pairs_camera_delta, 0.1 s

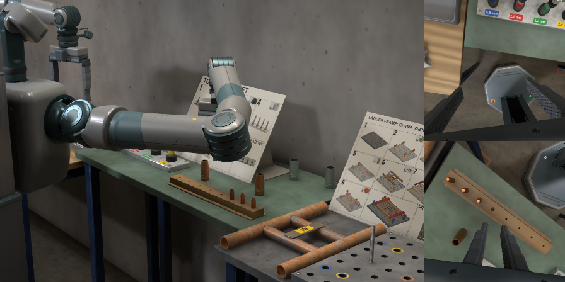R 29 46 2014, 0 95 30, -93 -11 35, 26. L -467 -151 2306, 0 96 29, 83 15 -53, 128. Base. Camera 757, -1 -96 -29

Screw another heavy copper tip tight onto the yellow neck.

R: position x=+33 y=+38 z=-44 rotation rx=-0.6 ry=-9.9 rz=-3.4 | L: position x=+0 y=+0 z=+0 rotation rx=+0.0 ry=+0.0 rz=+0.0 | base forward=+0 left=+0 turn_left=+0.0
